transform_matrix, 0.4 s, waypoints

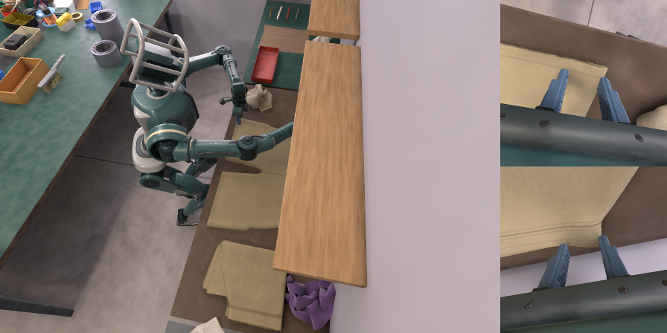R 740 -185 810, 54 -19 -82, 34 94 0, 40. L 368 75 809, 1 0 -100, 34 94 0, 40. Base. Camera 268 -916 1929, 8 52 -85, 99 -15 0
right matrix: -0.771 0.337 0.541 0.740 0.277 0.942 -0.191 -0.185 -0.574 0.002 -0.819 0.810; gripper: 0.040
left matrix: -0.940 0.342 0.005 0.368 0.342 0.940 0.000 0.075 -0.005 0.002 -1.000 0.809; gripper: 0.040
base: 0.000 0.000 0.000

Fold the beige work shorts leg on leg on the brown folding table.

right matrix: -0.770 0.337 0.541 0.740 0.277 0.942 -0.192 -0.185 -0.574 0.002 -0.819 0.810
left matrix: -0.940 0.342 0.006 0.368 0.342 0.940 -0.001 0.074 -0.006 0.001 -1.000 0.795
